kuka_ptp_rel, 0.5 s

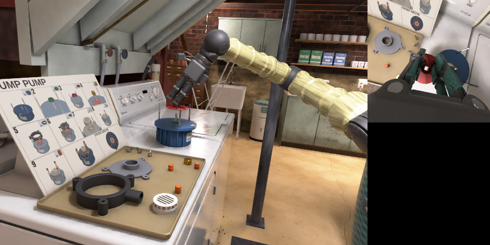R joints 140 78 62 124 84 80 51, 650 -425 209, 55 -6 -84, -10 -99 0, 26. Torso joints 561. Camera 539 472 342, 8 -97 -24, -99 -10 7

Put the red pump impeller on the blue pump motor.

PTP_REL {A1 1.18, A2 6.92, A3 -1.20, A4 -7.42, A5 -1.15, A6 0.12, A7 -13.18}
GRIP(18.4)
